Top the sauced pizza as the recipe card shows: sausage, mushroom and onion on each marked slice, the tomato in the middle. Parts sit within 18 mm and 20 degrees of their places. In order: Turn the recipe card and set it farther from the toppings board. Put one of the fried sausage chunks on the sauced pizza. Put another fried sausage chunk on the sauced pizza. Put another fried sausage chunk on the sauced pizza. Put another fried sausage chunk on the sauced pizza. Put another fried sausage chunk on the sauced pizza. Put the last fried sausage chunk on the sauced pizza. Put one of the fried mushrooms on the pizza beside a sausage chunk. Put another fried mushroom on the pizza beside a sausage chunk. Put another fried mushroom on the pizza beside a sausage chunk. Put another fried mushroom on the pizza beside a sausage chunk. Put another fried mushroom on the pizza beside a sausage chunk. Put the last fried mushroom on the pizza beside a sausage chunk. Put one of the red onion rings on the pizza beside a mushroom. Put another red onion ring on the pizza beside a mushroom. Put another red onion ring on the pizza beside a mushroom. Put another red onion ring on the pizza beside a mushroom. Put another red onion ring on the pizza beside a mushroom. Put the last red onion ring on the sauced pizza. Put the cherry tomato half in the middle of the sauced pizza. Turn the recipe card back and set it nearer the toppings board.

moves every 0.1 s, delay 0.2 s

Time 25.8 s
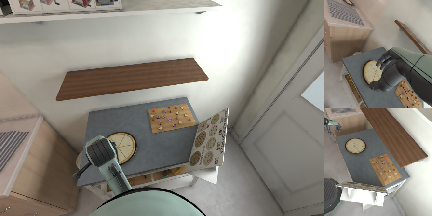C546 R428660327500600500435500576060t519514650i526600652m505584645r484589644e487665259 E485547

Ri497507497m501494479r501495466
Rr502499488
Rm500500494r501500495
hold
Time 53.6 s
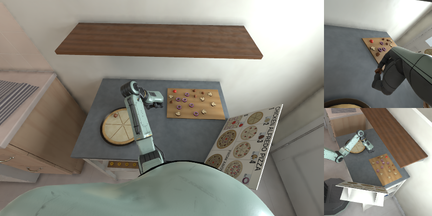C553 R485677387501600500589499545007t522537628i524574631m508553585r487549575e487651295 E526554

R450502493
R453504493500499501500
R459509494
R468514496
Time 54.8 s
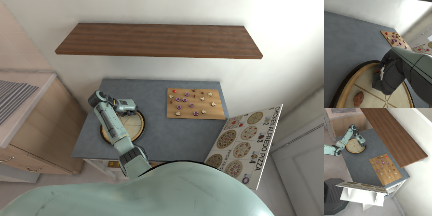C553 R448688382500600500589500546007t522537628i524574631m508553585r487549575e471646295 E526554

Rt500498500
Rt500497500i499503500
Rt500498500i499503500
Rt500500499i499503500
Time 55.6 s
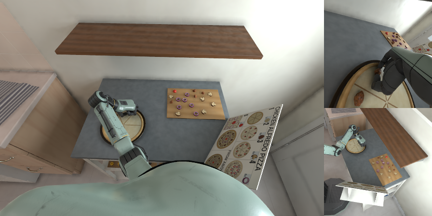C553 R448688382500600500589500546012t522534628i523578630m508553585r487549575e471646295 E526554

R506478503500499500500t500498500i500502500m500500503r500499503
R520479509500497500500m500500503r500499503
R534485515499495500500t501498500
R543492519499494500500
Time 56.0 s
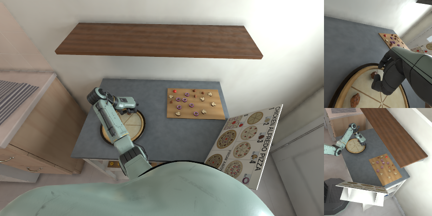C553 R449681383500600500588500547012t522534628i523579630m508552587r487549578e471646296 E526554

R547496521500493500500t500499501m500500501
R548499520501493499500
R547499520501493499500
R547500521501493500500
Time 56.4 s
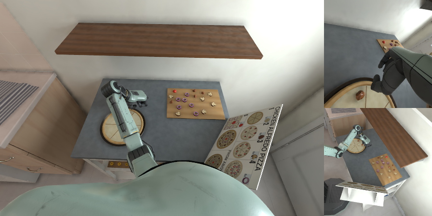C553 R466677391499600499584501555015t523533628i523581631m508552589r487548579e480647298 E526554

R548500521500493500500
R548500521500493500500
R548500521501494500500
R548501521501494500500
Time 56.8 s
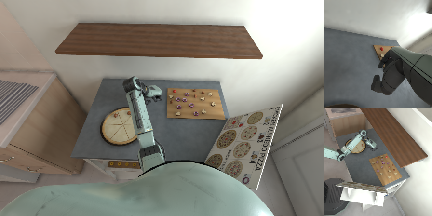C553 R488677400500600499577501564015t522532629i523581631m508552590r487548579e490649300 E526554

R547500521501493500500
R547499521501493499500
R547500521501493499500
R547500521501493500500
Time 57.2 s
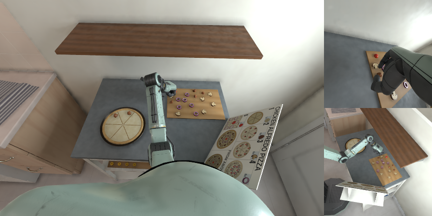C553 R509677409499600499570501571015t522532629i523581631m508552590r487548579e499647304 E526554

R548500521501493500500
R548500521501493500500
R547500521501494500500
R544501520501494500500
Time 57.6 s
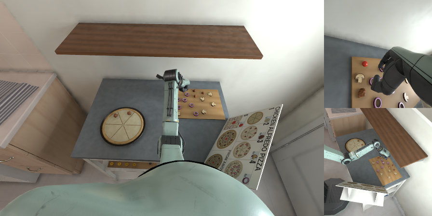C553 R530677419500600499562501579015t522532629i523581631m508552590r487548579e509643310 E526554

R541502519501494500500
R534503516502495500500
R526504512502496500500
R517505508
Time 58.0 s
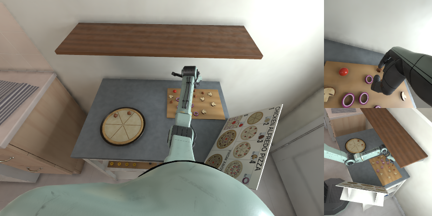C553 R550677428500600499554501584015t522532629i523581631m508552590r487548579e520635318 E526554

R509505505500499500500
hold
R500501500501500499500
hold
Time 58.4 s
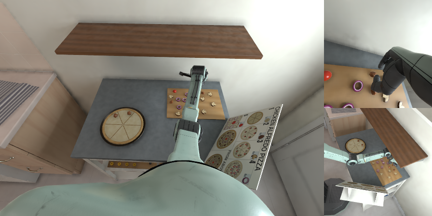C553 R558679431499600499550501587015t522532629i523581631m508552590r487548579e525631321 E526554

hold
hold
hold
R501509503502502499500
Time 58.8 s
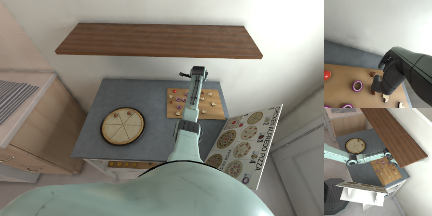C553 R559680432500600500550500587015t522532629i523581631m508552590r487548579e525631320 E526554

R501518505503503499500
R501521503502502499500
R501519502
R500514500
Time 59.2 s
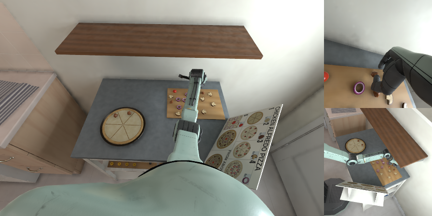C553 R559685433501600502552497585015t522532629i523581631m508552590r487548579e524631320 E526554

R500508500
hold
R500501500
Rt500502500i500498500
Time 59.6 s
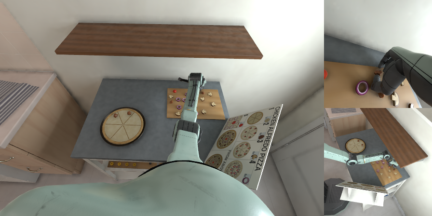C553 R559690433502600503553497585015t522532629i523581631m508552590r487548579e524631320 E526554

Rt500505500i500495500
hold
Ri500495500
Ri500495500
Rt500501500i501495500
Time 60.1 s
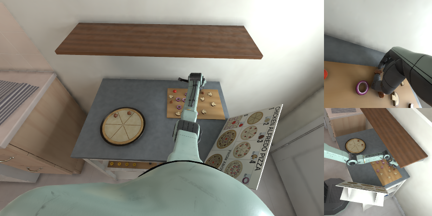C553 R559690433502600503553497585010t522536629i523577631m508552590r487548579e524631320 E526554

Rt500498500i500499500
Rt500499499i500499499m500500499r500500499
Ri500500499m500500497r500501498
Rt500501500i500498500r500501497
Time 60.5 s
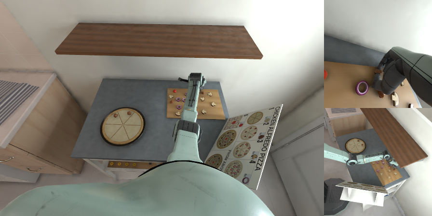C553 R559690433502600503553497585007t522537629i524573631m508552590r487548579e524631320 E526554

Rm500500497
hold
hold
R500498500
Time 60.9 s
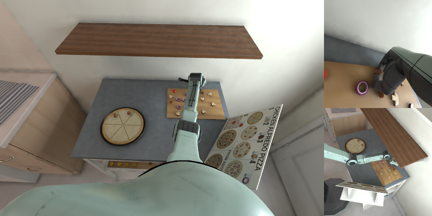C553 R559690433502600503553497585007t522536629i524573631m508552586r487549576e524631320 E526554

R500494500
R500487500t500502499m500500499r500500499
R500483500
R500482500
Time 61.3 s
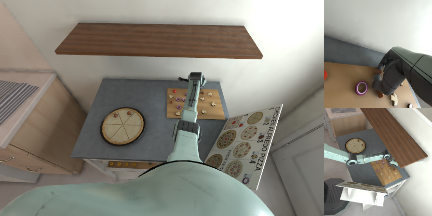C553 R559688433502600503553497585007t522536629i524572631m508552585r487549576e524632320 E526554

R500484500
R500490500
hold
hold
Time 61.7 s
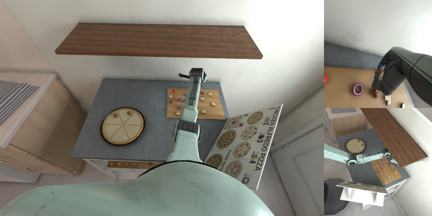C553 R559681433502600503553496585007t522537628i524573631m508552585r487549575e524632320 E526554

hold
R498497498498500501500
R495493496497499502500
R488491490498497501500
R480493483499496500500
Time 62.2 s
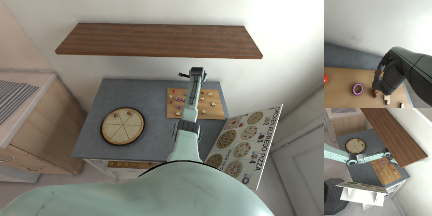C553 R559680433501600502553498585007t522537628i524573631m508552585r487549575e524631321 E526554

R471496476499495500500
R464497471500493501500
R460499467500492501500
R458500466499492500500
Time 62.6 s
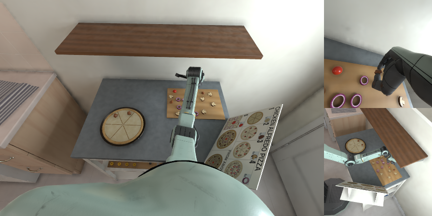C553 R550677426501600500548500588007t522537628i524573631m508552585r487549575e521638315 E526554

R457501466499492500500
R457501465499492501500
R458501465499492501500
R458501465498492501500
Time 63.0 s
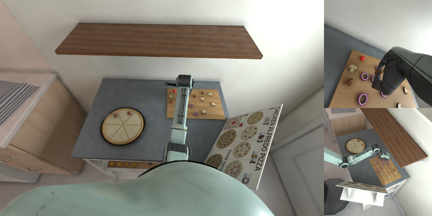C553 R532676411501600501537499593007t522537628i524573631m508552585r487549575e513649301 E526554

R458501465498492501500
R457501466499491500500
R457501466499491500500
R457500465499492501500
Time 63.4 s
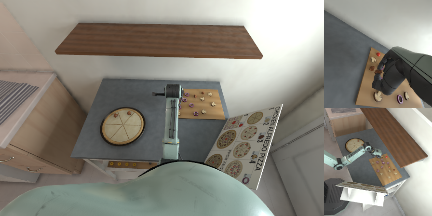C553 R514677396500600500526499597007t522537628i524573631m508552585r487549575e507656287 E526554

R458500465499492501500
R458501465499492501500
R458501465499492501500
R458501466499492501500
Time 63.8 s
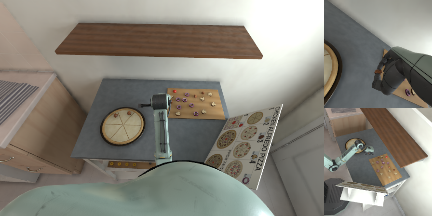C553 R495676381501600501513499599007t522537628i524573631m508552585r487549575e502661275 E526554

R457501466499491501500
R458501466499491501500
R459502466499492500500
R461504467499492500500
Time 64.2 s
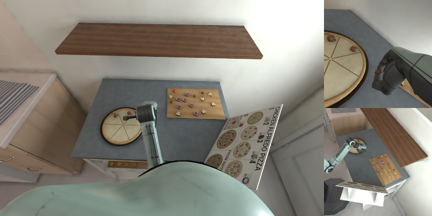C553 R477677365500600501501499600007t522537628i524573631m508552585r487549575e501663264 E526554

R466509472499493501500
R472513478499495501500
R483518486499497501500
R493520494
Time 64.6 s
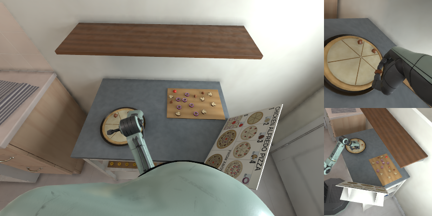C553 R462678353501600500490500600007t522537628i524573631m508552585r487549575e501664255 E526554

R499517499
R500511500t500501500
R500506500i500499500
R500503500t500499500i500501500
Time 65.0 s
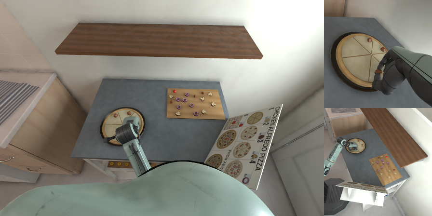C553 R455686348501600500487500599007t522537628i524573631m508552585r487549575e503664251 E526554

hold
Rt500499500i500501500
Rt500498500i500502500
Rt500497500i500503500
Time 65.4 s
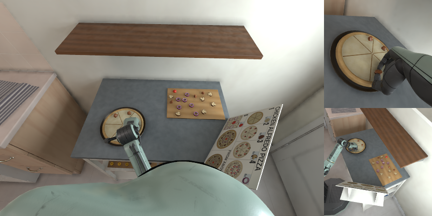C553 R455688348500600500487500599008t522536629i524573631m508552585r487549575e503665250 E526554

Rt500499500i499504500m500500502r500500501
Rm500500503r500500503
Rt500502500m500500504
R500496500i500500499r500499503
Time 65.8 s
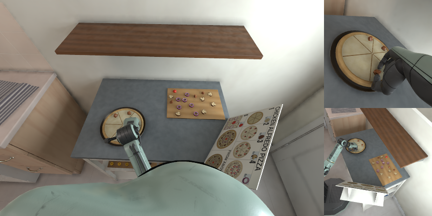C553 R455688348500600500487500599012t522533629i524577631m508552585r487549575e503665250 E526554

R500489500
R503481502m500500501
R508476506500501500500t500498500i500502500
R521480515500504500500t500497500i499503500
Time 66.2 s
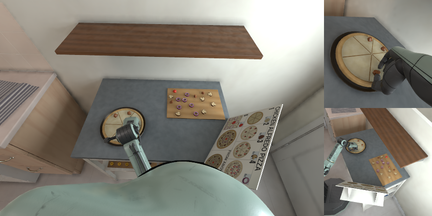C553 R455686348500600500487500599011t522535629i523578631m508552589r487548579e503665251 E526554

R534487523500507500500
R542493528500508500500i500501500
R544497530500509500500
R545499530500509499500
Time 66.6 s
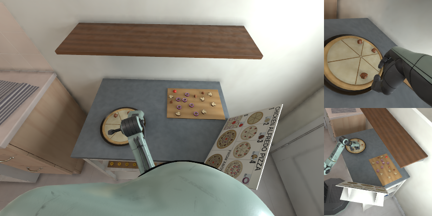C553 R464677354500600500493500600015t522533629i523580631m508552589r487548579e501664257 E526554

R545500530500509499500
R545500531501510499500
R545500531501510499500
R545500530500509499500
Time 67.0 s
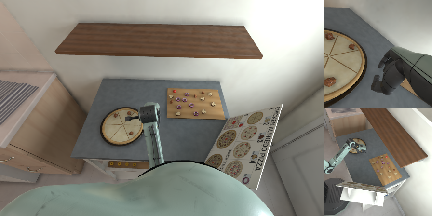C553 R484677367499600499506501600015t522532629i523581631m508552589r487548579e502663265 E526554

R545500530501509499500
R545500531501509499500
R545500531501509499500
R545500531501510499500
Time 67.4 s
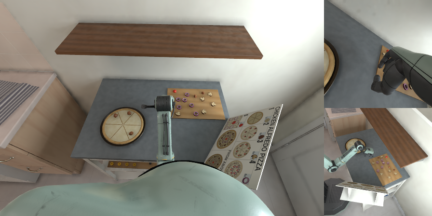C553 R502677379499600499518501598015t522532629i523581631m508552589r487548579e505661275 E526554

R545500531501510499500
R545499531501509499500
R544499530501509499500
R544500530501509499500
